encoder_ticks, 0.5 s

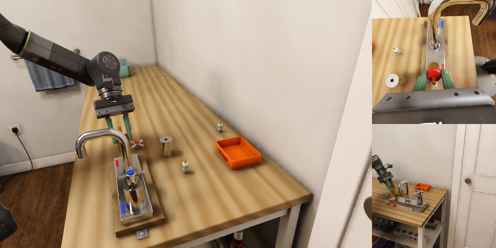R joints 22 36 89 -35 66 -60, 436 -336 928, -30 -44 -85, -83 56 0, 34. Torso joints 378. Camera 22 -834 1262, 76 49 -44, 52 -85 -5
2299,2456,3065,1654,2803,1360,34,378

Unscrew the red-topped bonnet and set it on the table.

2355,2428,3032,1795,2779,1225,0,378
